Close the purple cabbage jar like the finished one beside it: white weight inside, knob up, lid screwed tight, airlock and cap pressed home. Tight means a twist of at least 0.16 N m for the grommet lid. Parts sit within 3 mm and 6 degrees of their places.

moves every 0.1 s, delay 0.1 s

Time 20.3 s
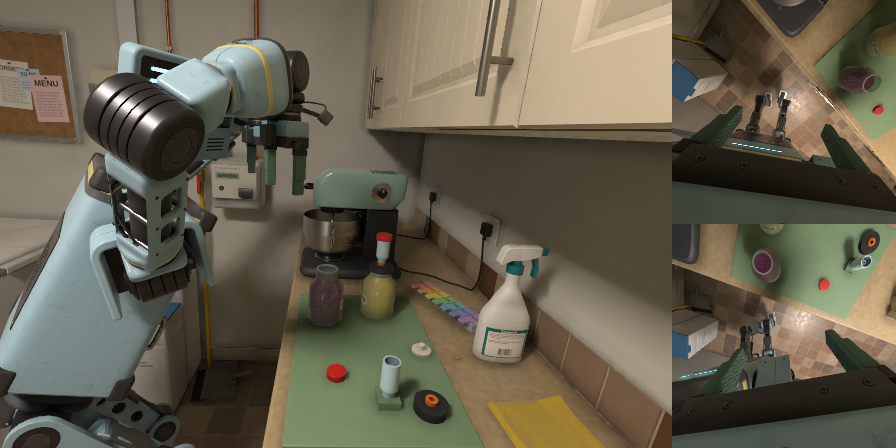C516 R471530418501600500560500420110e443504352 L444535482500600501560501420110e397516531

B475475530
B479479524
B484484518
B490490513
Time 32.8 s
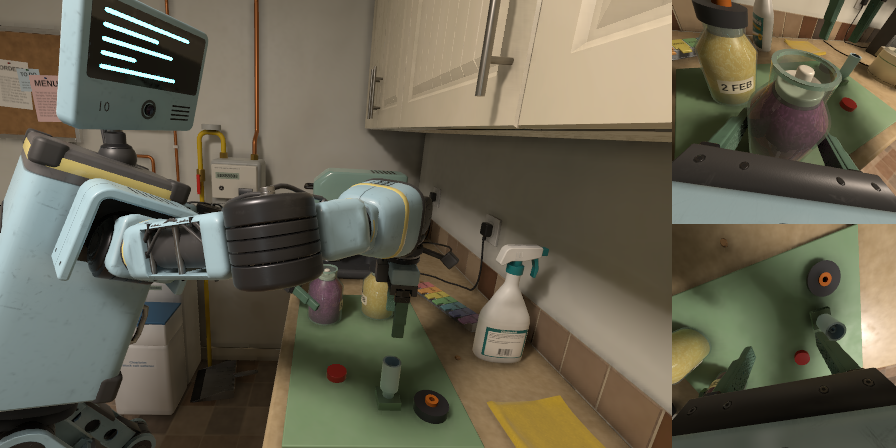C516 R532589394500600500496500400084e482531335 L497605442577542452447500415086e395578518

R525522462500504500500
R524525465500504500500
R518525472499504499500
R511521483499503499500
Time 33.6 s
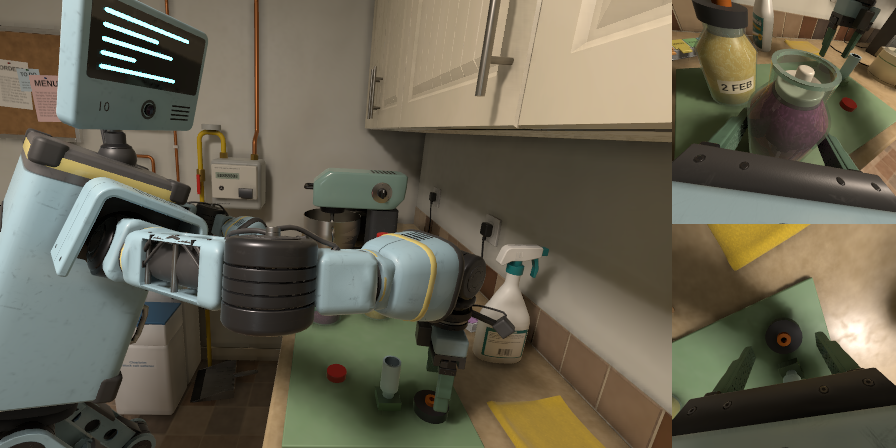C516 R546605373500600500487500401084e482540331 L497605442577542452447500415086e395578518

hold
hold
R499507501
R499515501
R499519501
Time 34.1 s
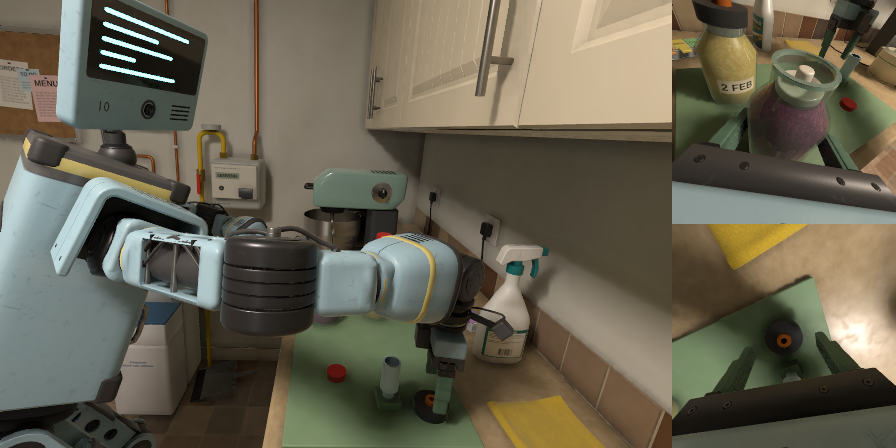C516 R546607373500600499487500401084e482540331 L497605442577542452447500415086e395578518

R499519501
R499517500
R500514500
R500508500
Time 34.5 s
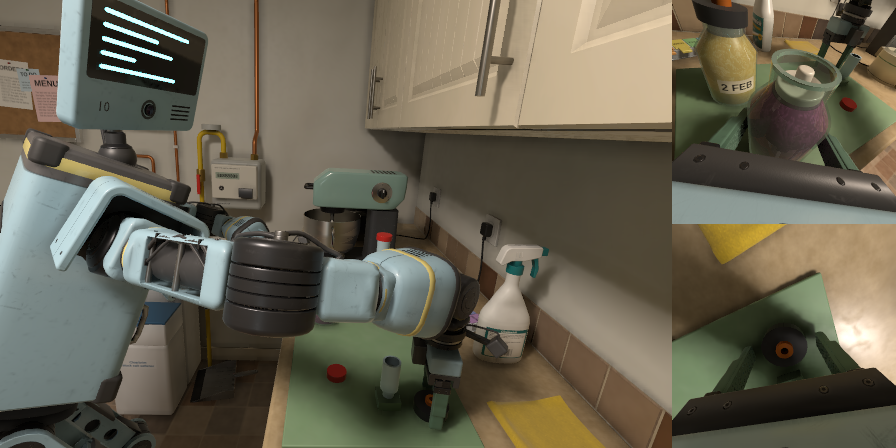C516 R546614373500600499487499401084e483541332 L497605442577542452447500415086e395578518

hold
hold
R500500499500500501460
R500500500500500501460
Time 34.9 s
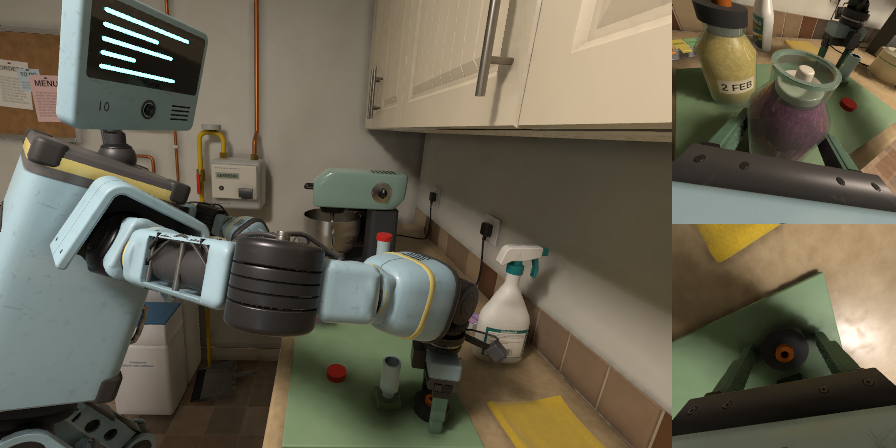C516 R546616373500600500487500401083e483541333 L497605442577542452447500415086e395578518

R500500500500500500460
R500500500500500499460
R500500500500500500490
R500500500500500500490
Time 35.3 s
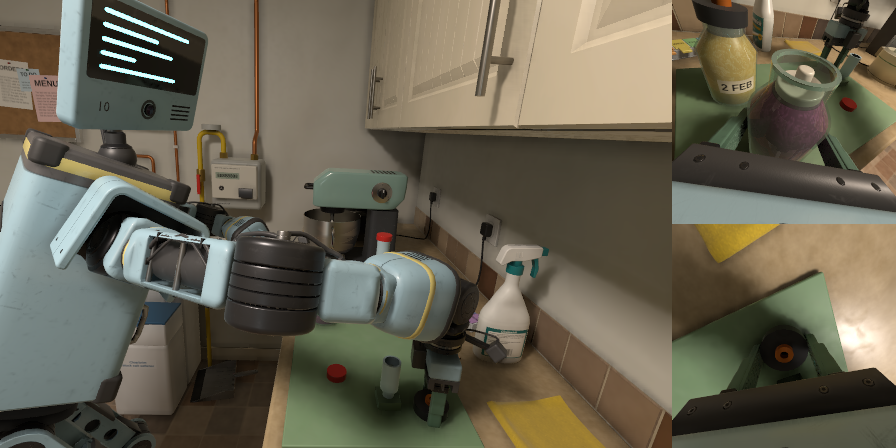C516 R546616373500600499487500401059e483541333 L497605442577542452447500415086e395578518

R500500500500500500490
hold
hold
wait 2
R500488501
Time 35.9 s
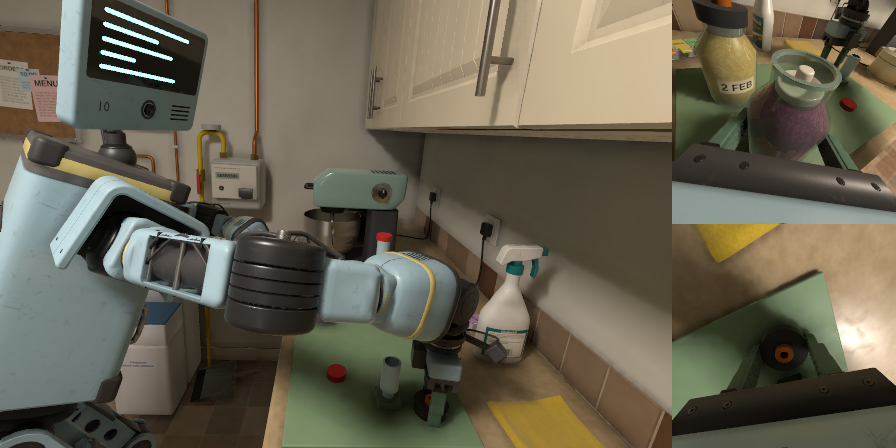C516 R546616373500600500487500401059e483541333 L497605442577542452447500415086e395578518

R499473503500498500500e496499495
R495460508501495500500e495497494
R492454512500494500500e496492497
R488452519500493500500
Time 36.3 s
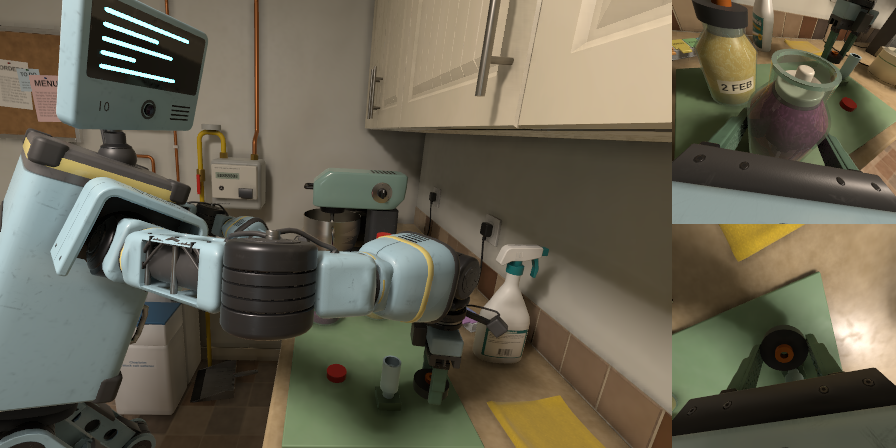C516 R544603376500600500492500400059e482540331 L497605442577542452447500415086e395578518

R484455525500492501500
R480459530500493501500
R478463533500493501500
R476467536500493500500
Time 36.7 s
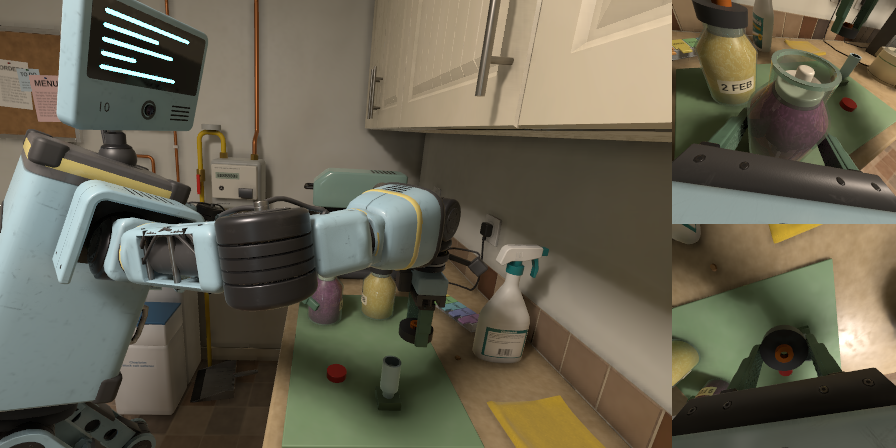C516 R537584387500600500502500400059e481533333 L497605442577542452447500415086e395578518

R474471538500493500500
R473474540500493500500
R473477542501492501500
R472480543501492501500
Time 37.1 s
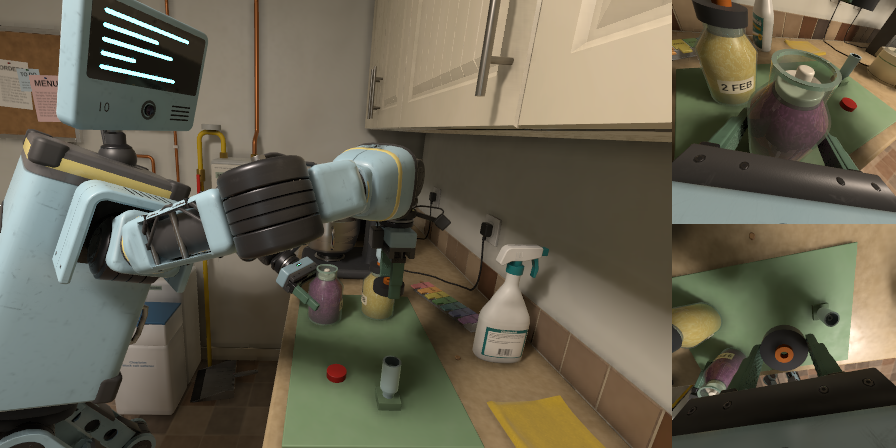C516 R525572403501600499513499401059e481522339 L497605442577542452447500415086e395578518

R472484543501493501500
R471487543501493500500
R470491544500493500500
R470495545500493500500
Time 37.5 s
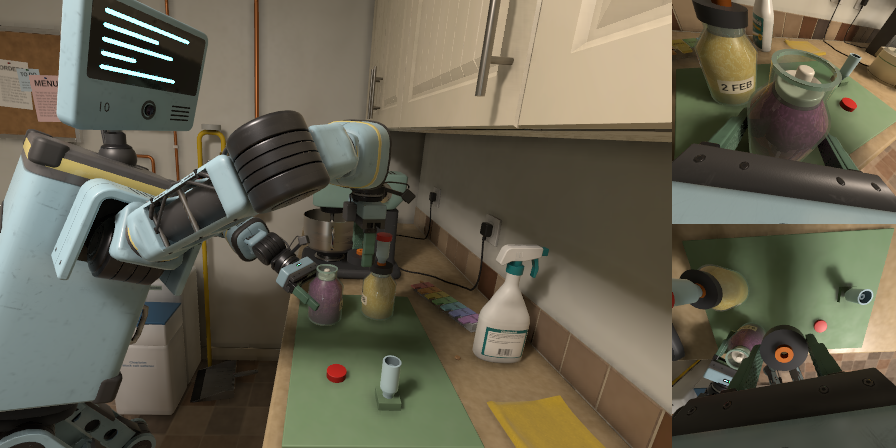C516 R512565422500600500525500403059e481511350 L497605442577542452447500415086e395578518

R471502544500493500500e503488532
R473511541501493500500e505493531
R476520535501493501500
R484523523501495501500
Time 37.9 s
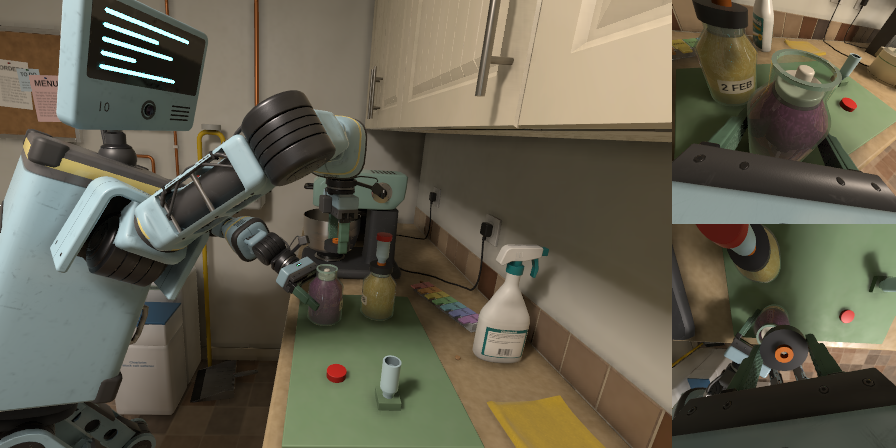C516 R499567440500600499535499406059e482505364 L497605442577542452447500415086e395578518

R493521511501496500500
R498512503
R500504500
hold
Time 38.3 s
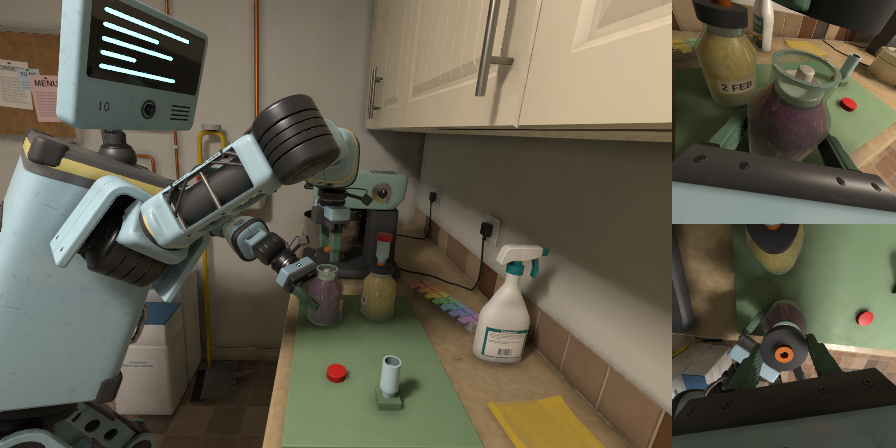C516 R496574445500600500539500408059e483505370 L497605442577542452447500415086e395578518

hold
R498506498501500497500
R496513497502499493500
R497514497503495492500
R499512499502491494500
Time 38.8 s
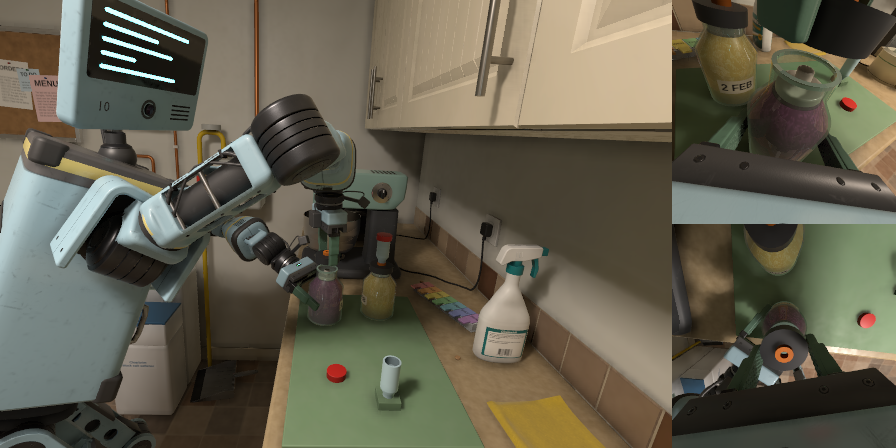C516 R495577444505600501540499408059e483505369 L497605442577542452447500415086e395578518

R501510500500485496500
R503507501498479498500
R504504502498475500500
R503502501497473501500
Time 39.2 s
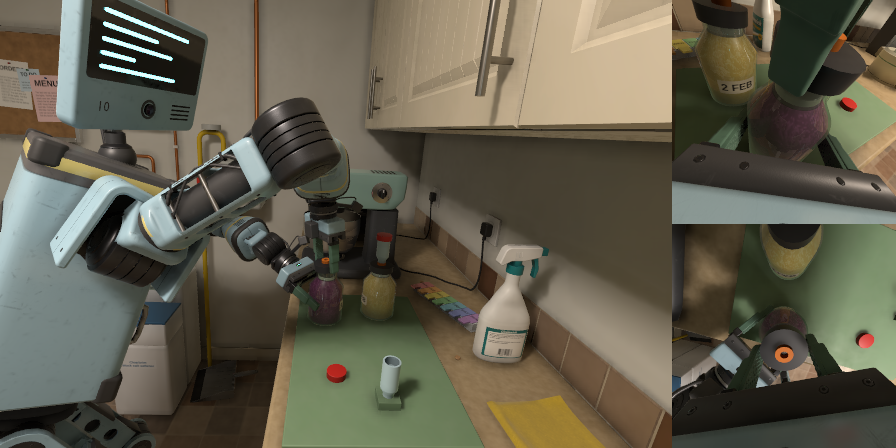C516 R495582444511599504559497419059e484507368 L497605442577542452447500415086e395578518

R502502500496472503500
R501503500496473504500
R500504500496477505500
R500503500497483505500
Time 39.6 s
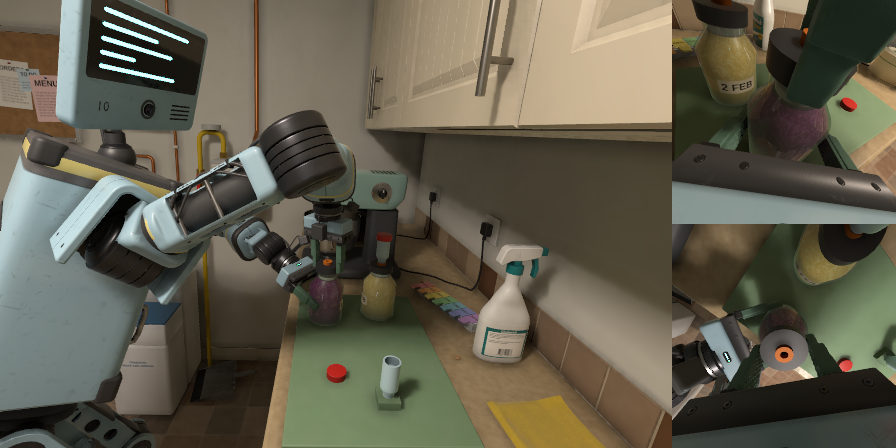C516 R496583445505600502586497449059e486510368 L497605442577542452447500415086e396577518

R500502499498490503500
R499503499
hold
hold
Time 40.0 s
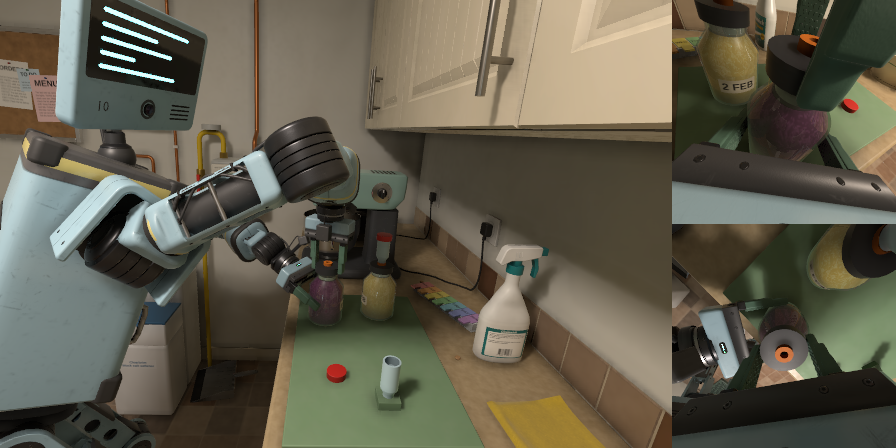C516 R496583444501600500593499462059e487512370 L497605442578542454449500414086e395579517

hold
R500503499500511501506
R500503500500526501500
R500502500500541501500
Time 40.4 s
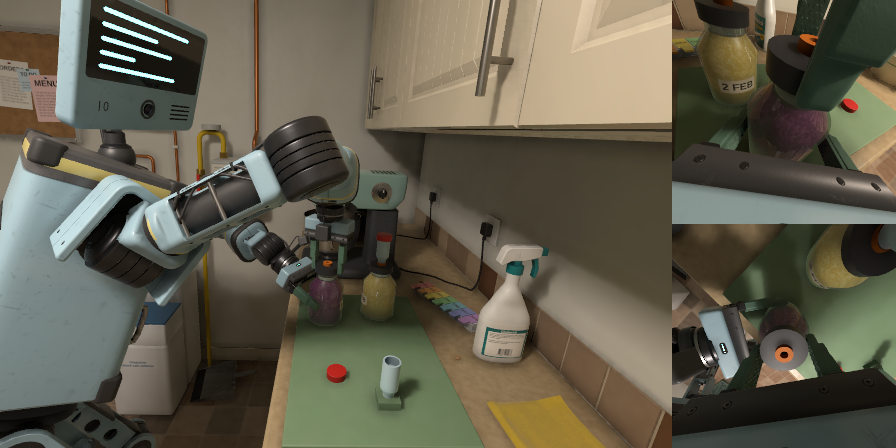C516 R496583444501600500590499457059e487511370 L497605442578542453448500415086e395578517

R500502499500551501500
R500502499500555501500
R500502499500556501500
R500502499500556500500
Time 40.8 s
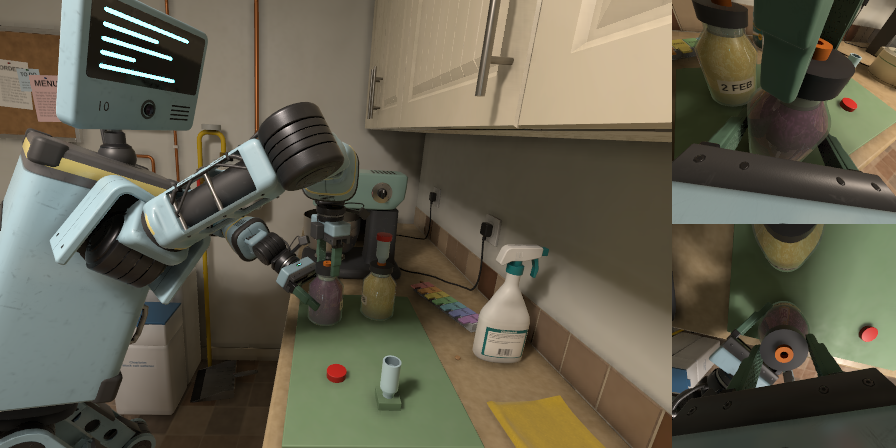C516 R496584444500600500543499410059e485507372 L497605442577542452447500415086e395578518

R500502500500556500500
R500501500500555500500e493490506
R500501500500553500500e497496502
R500501500500552499500e499499501
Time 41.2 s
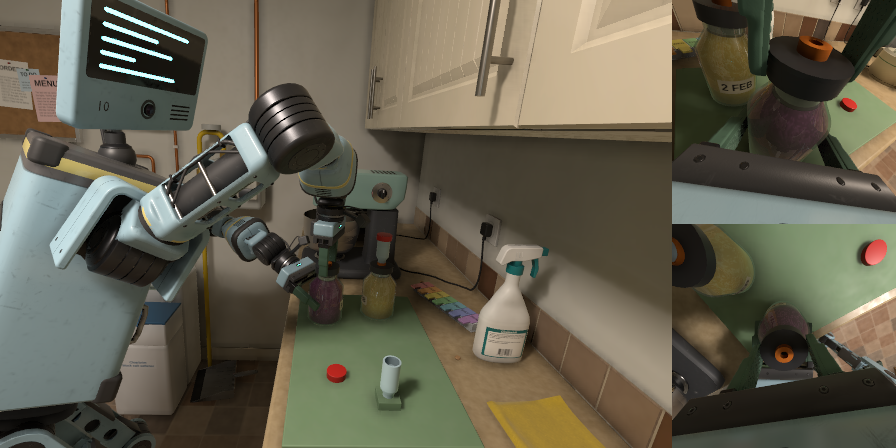C516 R495584444500600499464499407059e481502374 L497605442577541452447500415086e395578518

R501501500500552499500e500500500
R501501500500552500500e501502499
R501501500500552500500e500500500
R501501500499552499500e500499501
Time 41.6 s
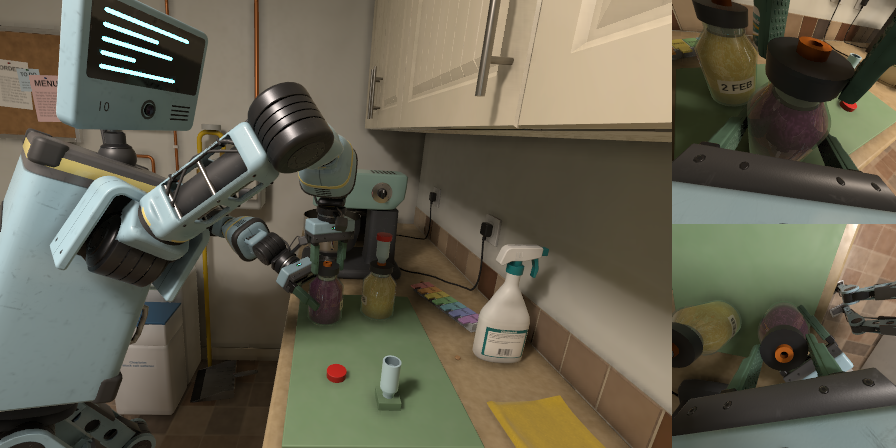C516 R495584444499600500409499459059e481502374 L497605442577542452447500415086e395578518

R501500500499552499500e500499501
R501500500500552499500e499499501
R501500500500553499500e499499500
R501500500499552499500e500500501
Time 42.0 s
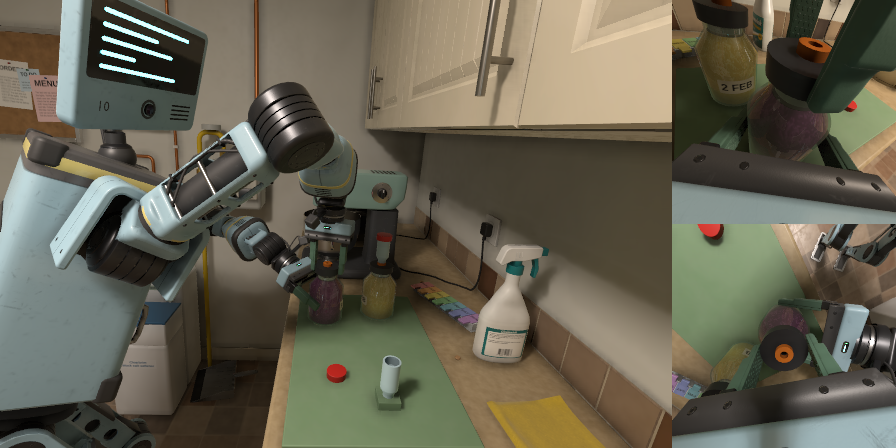C516 R495584444499600500406499534059e481501374 L497605442577542452447500415086e395578518

R501500500499551499500e500500501
R501500500499551499500e500500501
R502500500499552499500e498497502
R502500500499552499500e499498502
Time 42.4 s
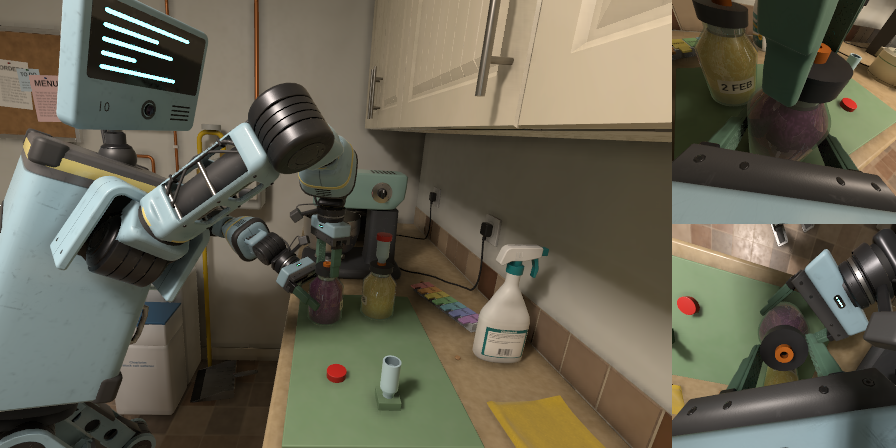C516 R495584444499600500456499590059e481502374 L497605442577542452447500415086e395578518

R501500499499552499500e500500501
R501499499498552499500e499499502
R501499499498552499500e500500502
R501499499498552500500e498497503
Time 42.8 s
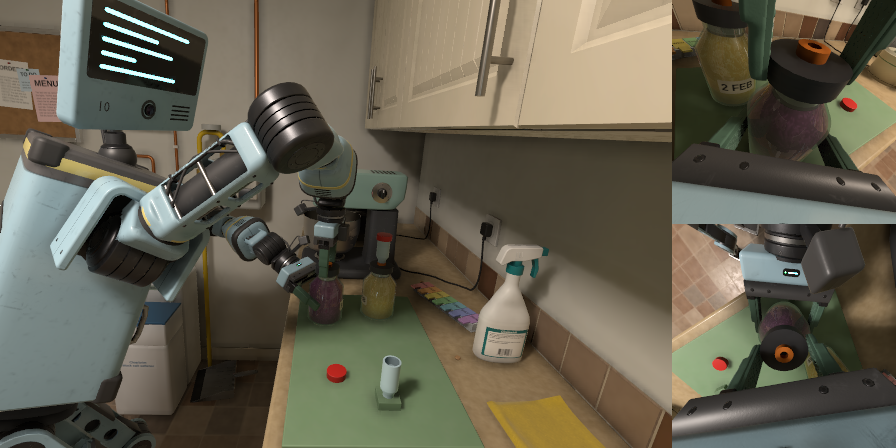C516 R495584445500600501541500591059e481502374 L497605442577542452447500415086e396578518

R501499499499552500500e499498502
R501499499499550500500e498497503
R501499499499540500500e501501501
R500499499499528500500e505507498
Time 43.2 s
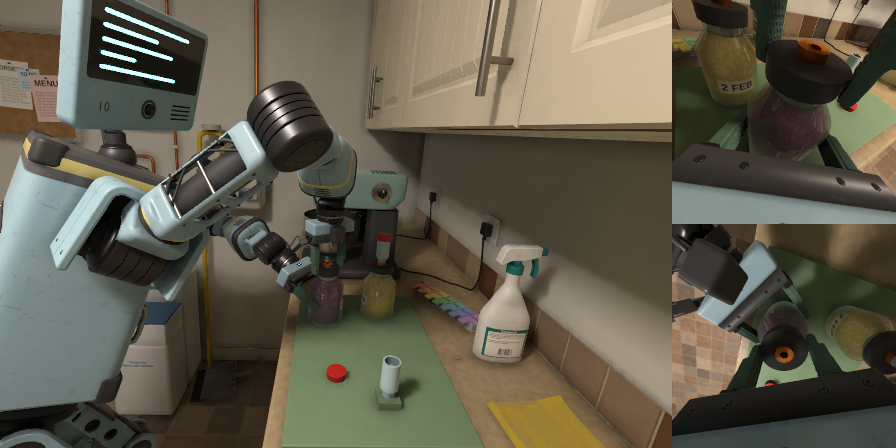C516 R495584445500600500592500540059e480501374 L497605442577542452447500415086e396577518

R500499499499515500500
hold
hold
R500499499499500501510
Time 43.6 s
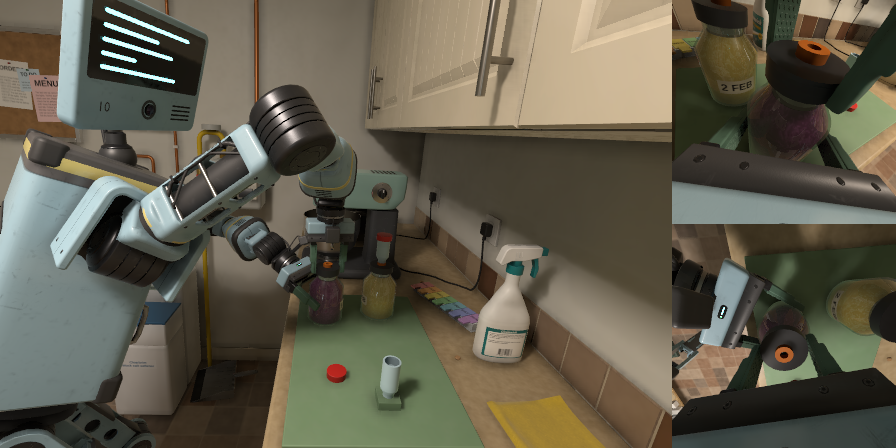C516 R495584445500600500598500521059e481502374 L497605442577542452447500415086e396578518

hold
R500499500
hold
R500500500500496500500
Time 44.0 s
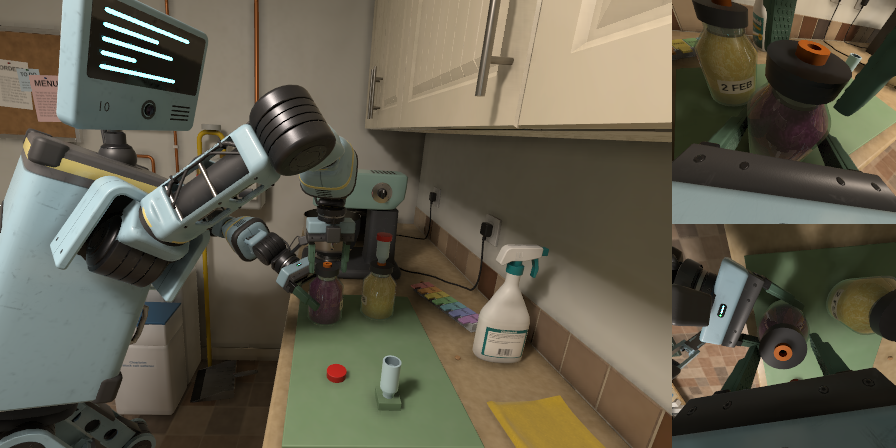C516 R496584444500600499598500521069e481502374 L497605442577542452447500415086e395578518

R500500500500477500500
R500500500500456500500e509513493
R500500500501446500500
R499501500501444500500
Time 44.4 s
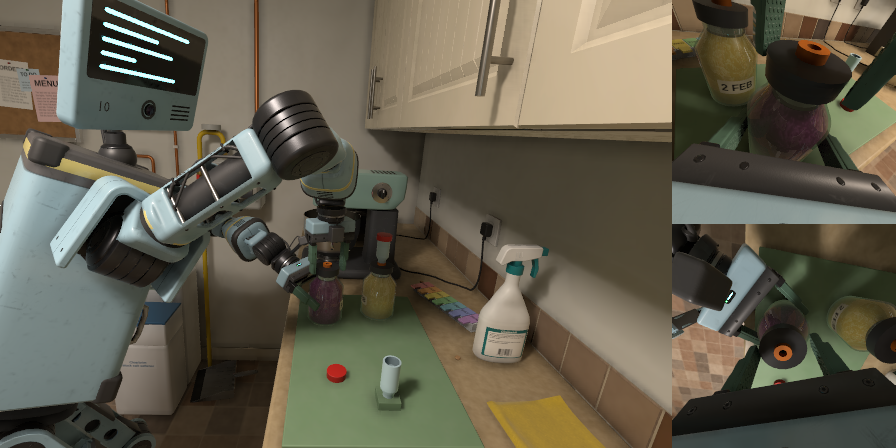C516 R496584444500600499585500552069e483505373 L497605442577542452447500415086e395578518

R499500500500444500500
R500500500500445500500e508514495
R500500500500445500500
R500501499500444501500
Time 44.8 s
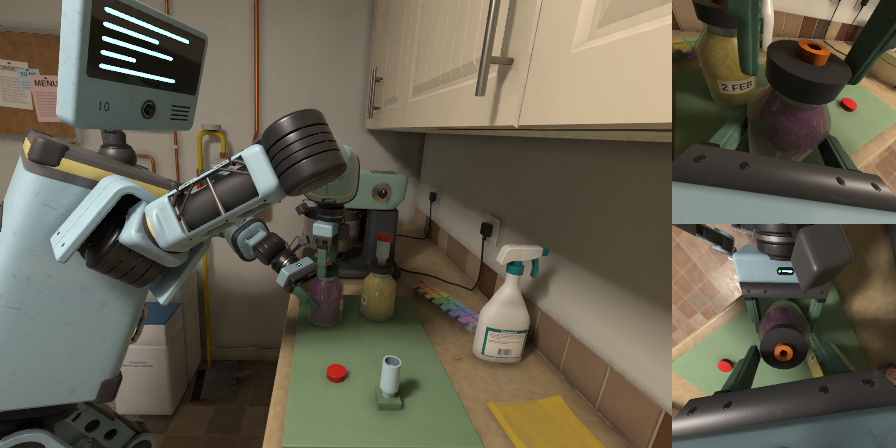C516 R496584445500600500519500598069e487511370 L497605442577542452447500415086e395578518

R500500500500444501500e506512497
R500500500500445500500
R500500500501445500500
R499500500501445501500e505511497
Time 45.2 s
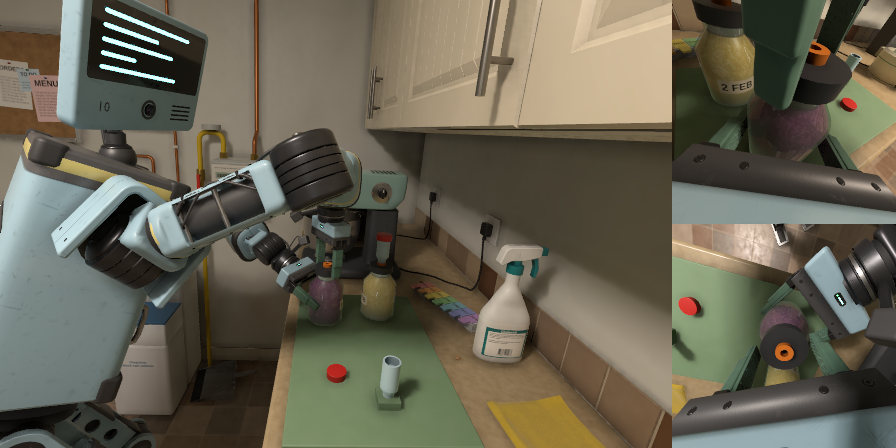C516 R496584444500600499441501580069e489515369 L497605442577542452447500415086e395578518

R500500500500445500500
R500500500500444500500
R499500500500445500500e504510498
R500500500500445501500
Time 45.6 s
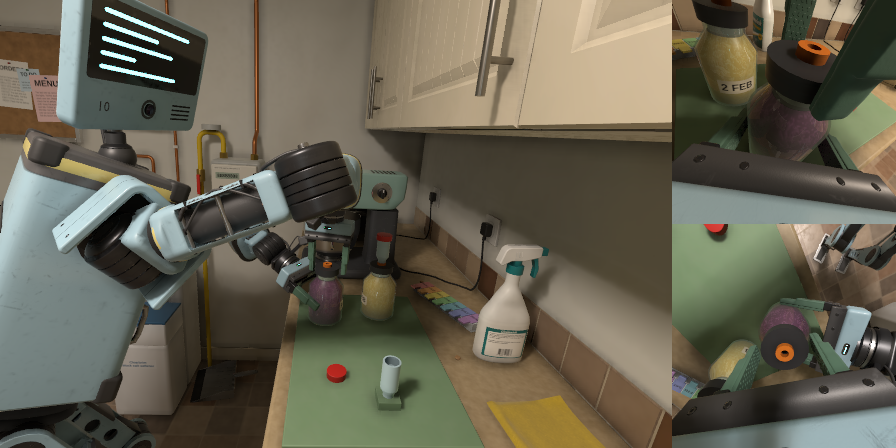C516 R496584444500600499401500511069e491519368 L497605442577542452447500415086e395578518

R500500500500445501500
R500499501501444501500
R499500500501444500500e503508498
R500500499500448500500
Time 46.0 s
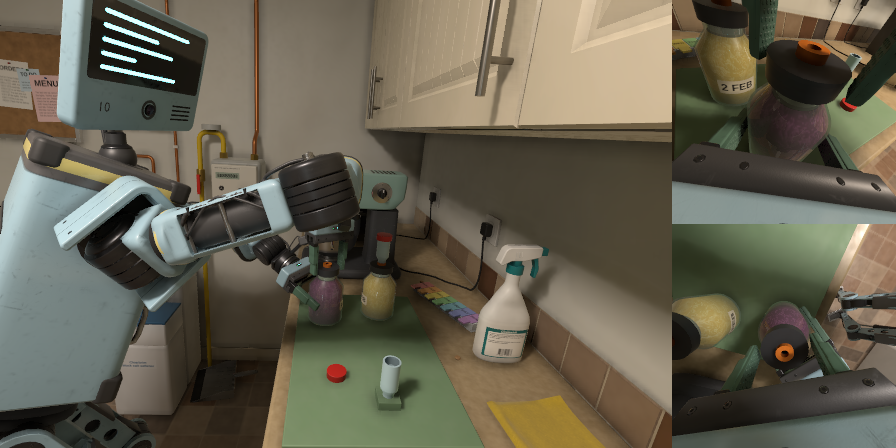C516 R496584444500600500424499434069e492522368 L497605442577542452447500415086e395578518

R500501499500468500500
R500501500500488500500
hold
R500499500500500500496
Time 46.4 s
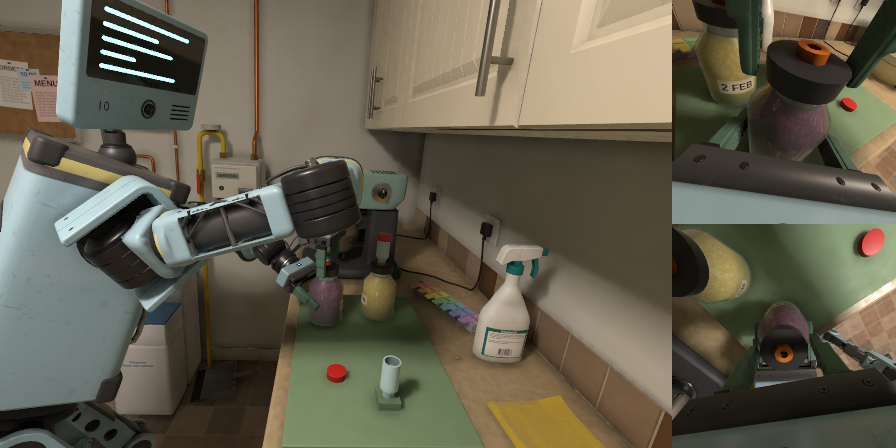C516 R496584444500600500466500406069e493524367 L497605442577542452447500415086e395578518

hold
hold
R500500500500501500496
hold
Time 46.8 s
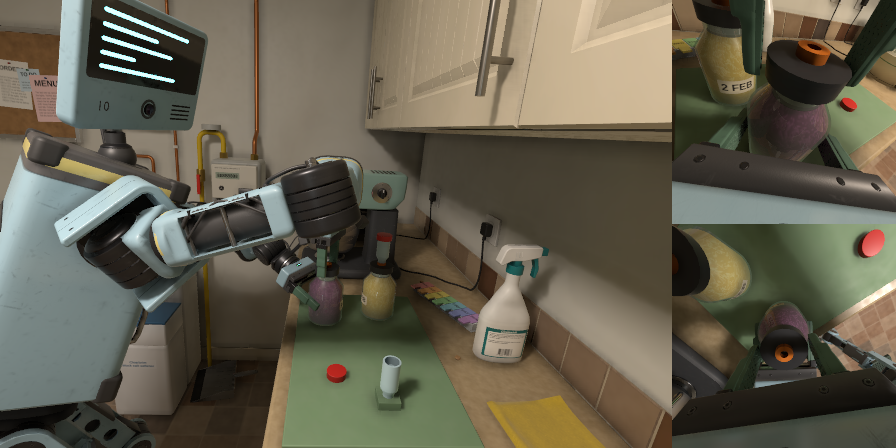C516 R496584444500600500466500406065e493524367 L497605442577542452447500415086e395578518

R500500500500500500496
hold
R500500500500500500496
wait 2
R500500500500501500500
R500502500500507500500
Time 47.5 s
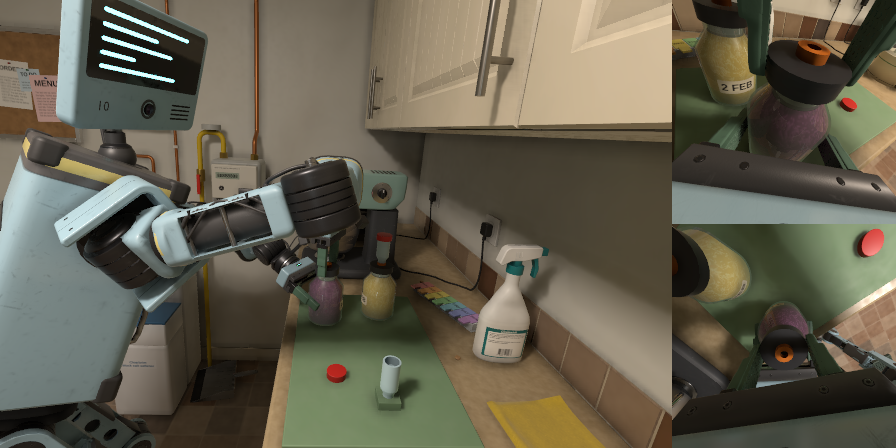C516 R496584444500600500465500406059e493524367 L497605442577542452447500415086e395578518

R500503500500516500500
R500503500500531500500e500500501
R500503500500544500500
R500503500500550500500
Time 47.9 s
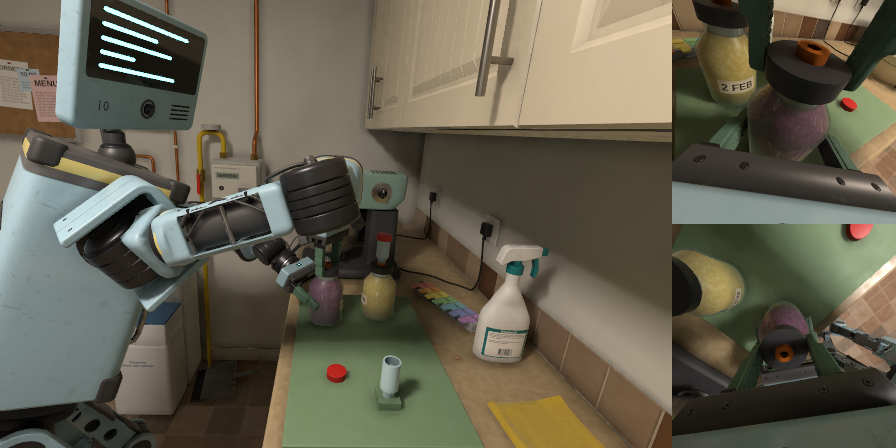C516 R496584444500600500443500418059e493524367 L497605442577542452447500415086e395578518

R500503500499552500500e498494503
R500503500499553500500
R500503500500552499500
R500503500500552499500e498495502
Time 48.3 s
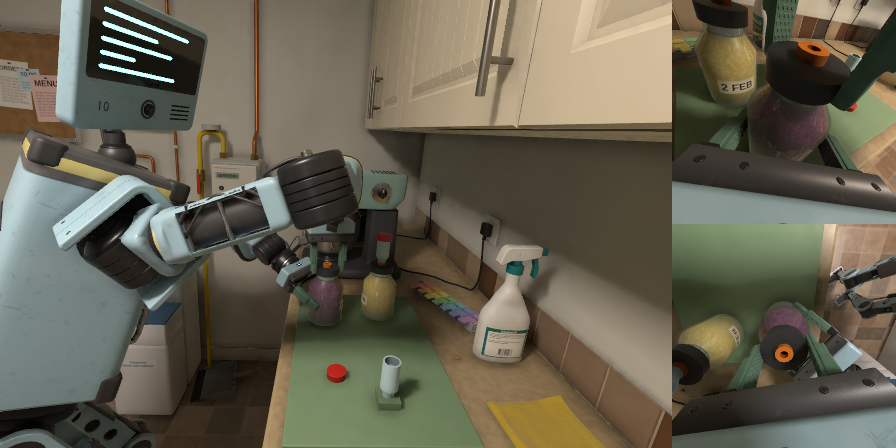C516 R495584444500600500402500479059e492521368 L497605442577542452447500415086e395578518

R501503500499552500500
R501503500499553500500
R501502500499552499500e497493503
R501502500499552499500
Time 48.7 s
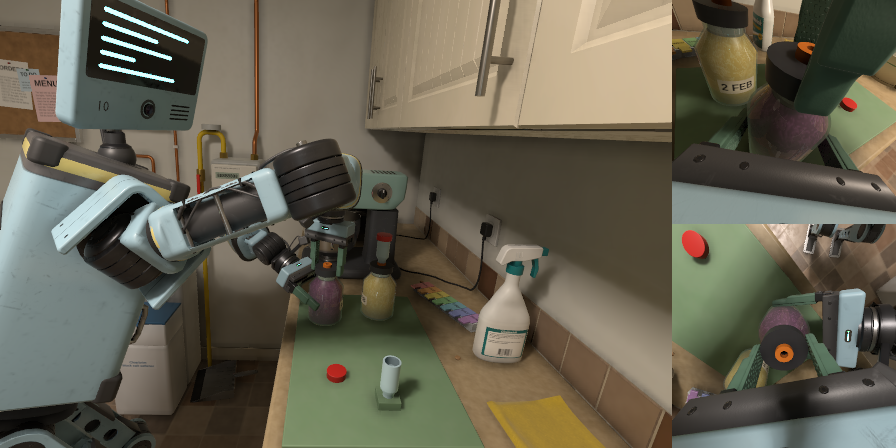C516 R495584444499600500415499553059e490518368 L497605442577542452447500415086e395578518

R501502500499552499500
R501502500499552499500
R502502500499552499500e496491504
R502502500499552499500
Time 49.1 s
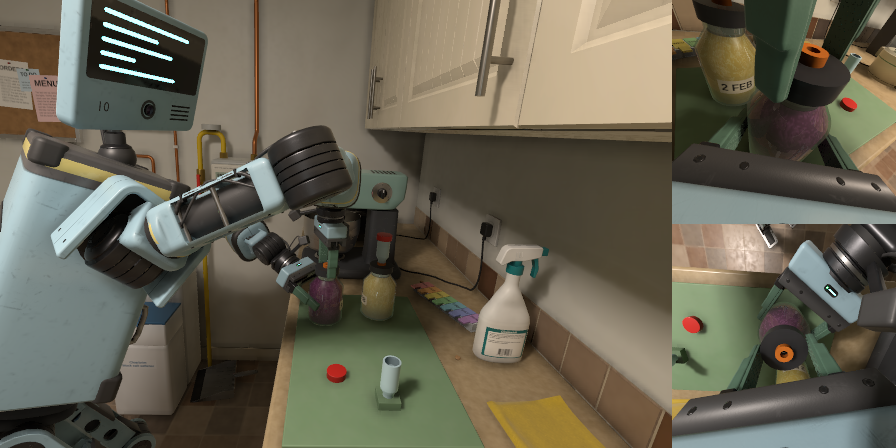C516 R495584444499600500475499597059e488514369 L497605442577542452447500415086e395578518

R502502499498552500500
R501501499498552500500e494489506
R501501499498552500500
R501501499498553500500
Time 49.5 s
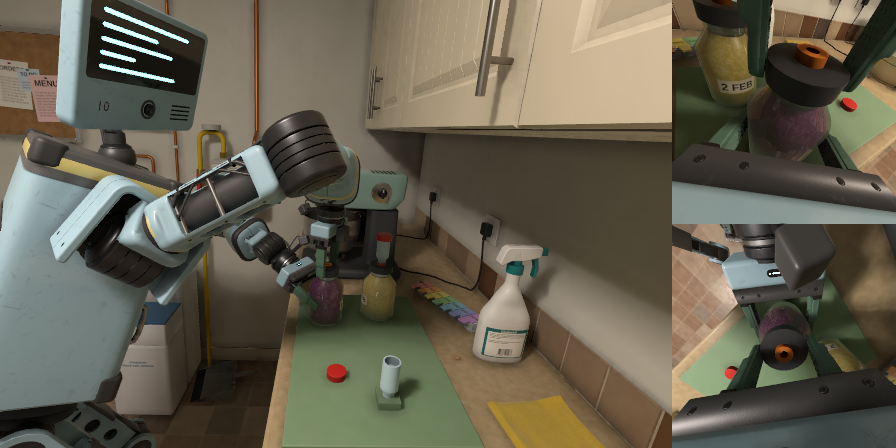C516 R495585445500600501558500582059e485508371 L497605442577542452447500415086e396578518

R501501499498550500500e493487508
R501501499499541500500
R501501499499530500500
R501500500500517500500
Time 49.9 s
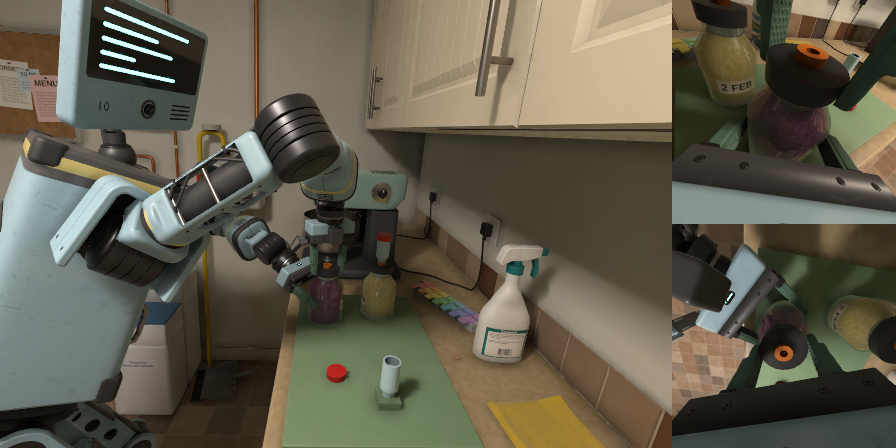C516 R495585444500600500593500536060e483505373 L497605442577542451446500416086e396577518

R500500500500507500500
R501500500
hold
R501500500500501500511
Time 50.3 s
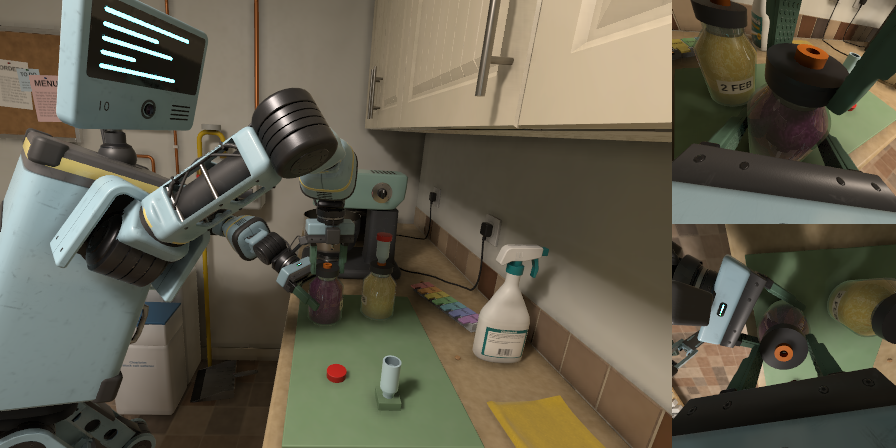C516 R495585444500600500597500523059e482503373 L497605442577542451446500416086e396577518

hold
R500500500
hold
R500498499
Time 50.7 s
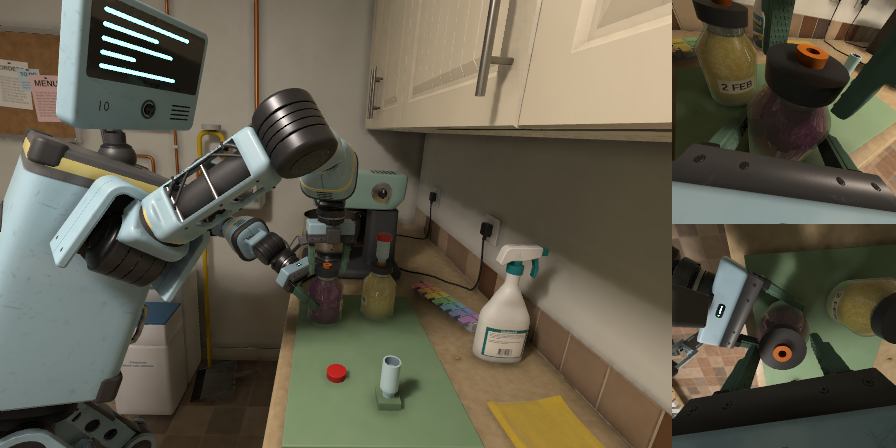C516 R496585444500600500598500522070e482503373 L497605442577542452447500415086e395578518

R501489498
R503481494
R509480480e497502476
R515486465500500500496
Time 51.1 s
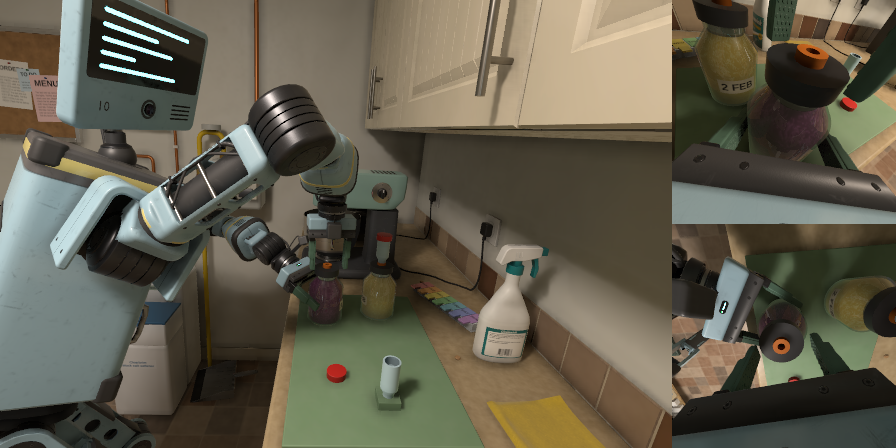C516 R496580443500600500598500522070e481502371 L497605442577542452447500415086e395578518

R519492456
R520496454500500500496
R520500454499500500496
R520502455e497523462
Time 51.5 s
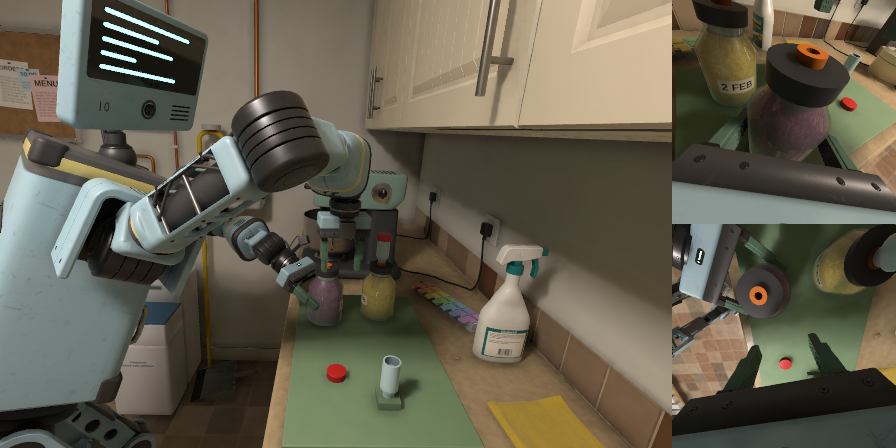C516 R504576426500600500598500522065e480507354 L497605442577542452447500415086e395578518

R520503455499500500496
R520505454
R520507454
R520509455
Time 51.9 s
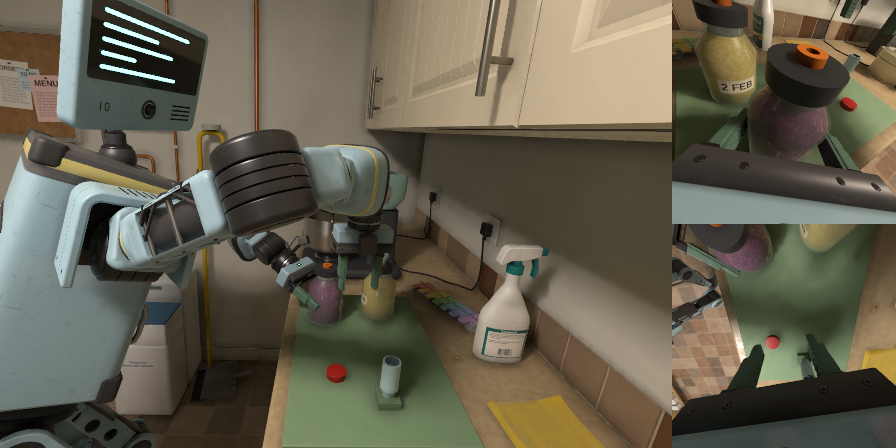C516 R513577407500600500598500521058e478517338 L497605442577542452447500415086e395578518

R521511455e495539472
R520513456
R517516462499500500497e496538482
R514518469e493515488
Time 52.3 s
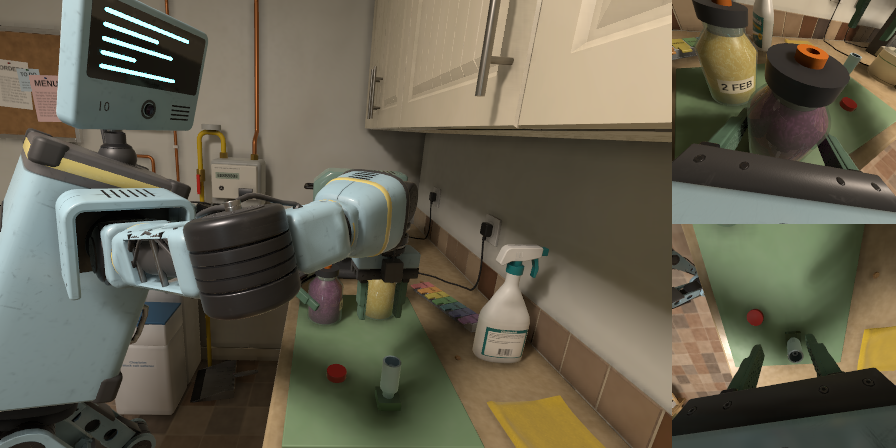C516 R522582387500600500598500521058e476534326 L497605442577542452447500415086e395578518

R511518476e491496492
R507517483e493493495
R503513491e496497497
Re499500499
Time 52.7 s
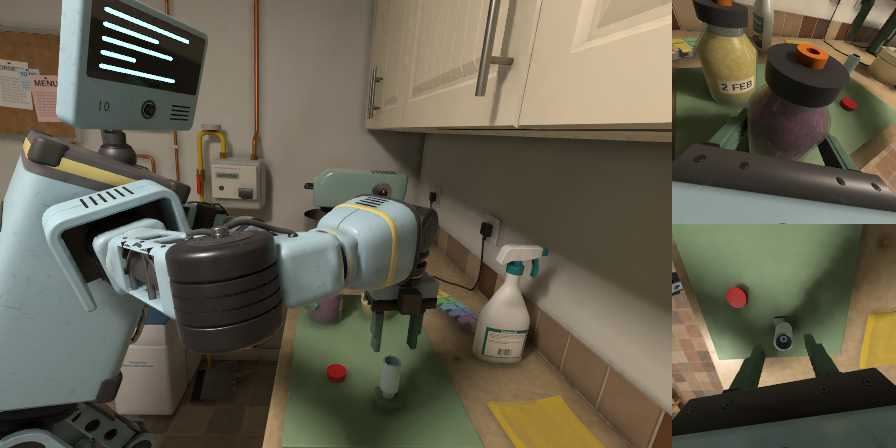C516 R527590377499600500598501521055e474537322 L497605442577542452447500415086e395578518

hold
R500500500
hold
R499505499
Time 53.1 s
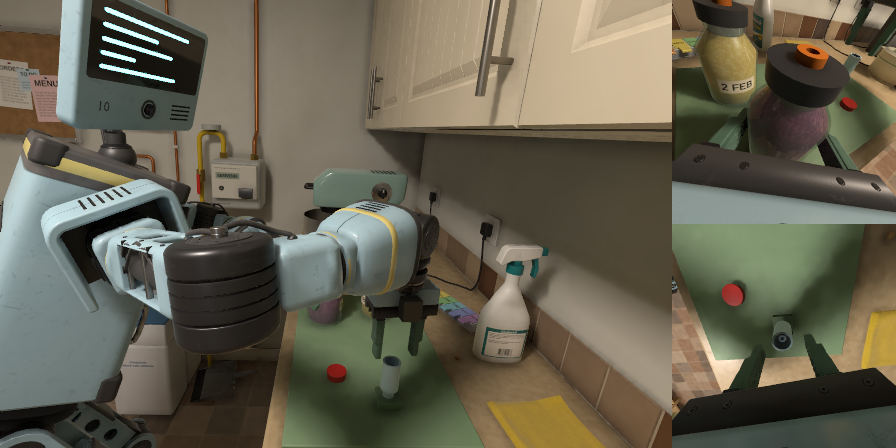C516 R528591376500600499598500521055e473537322 L497605442577542452447500415086e395578518

R498513499501500499500
R498520500
R498523500
R499522500
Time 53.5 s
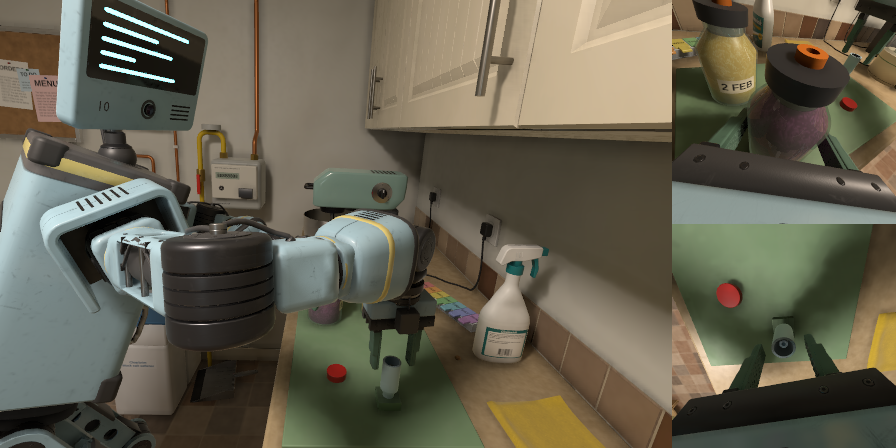C516 R527597376501600500598499521055e473536321 L497605442577542452447500415086e395578518

R500518500
R500513500
hold
hold
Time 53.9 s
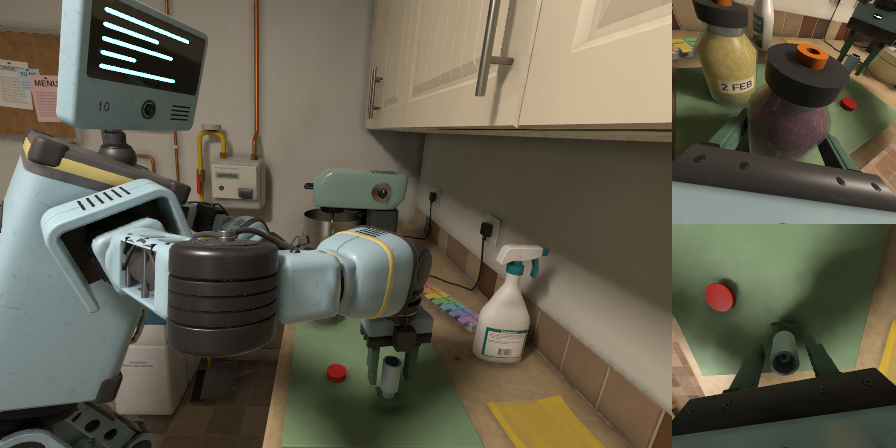C516 R527604376501600500598499521055e473538322 L497605442577542452447500415086e395578518

R500499500500500500460
R500500500500500500460
R500500500500500500460
R500500499500500500463
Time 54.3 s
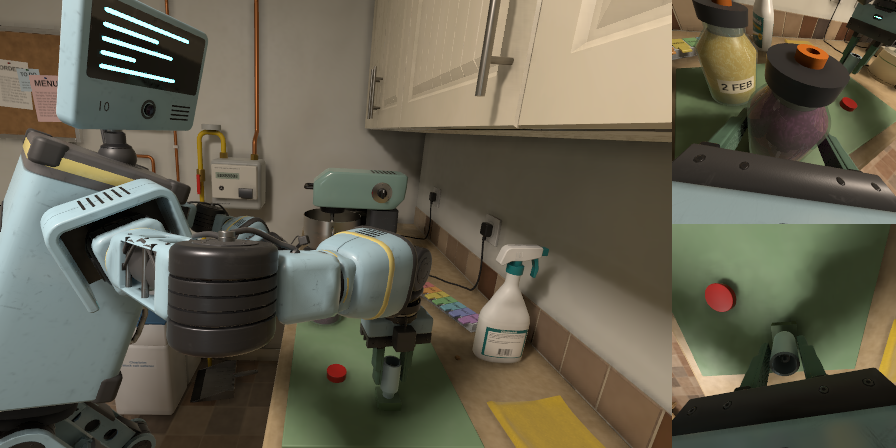C516 R527604376501600500598499521031e473538322 L497605442577542452447500415086e395578518

hold
hold
R500498500
R500488501500499500500
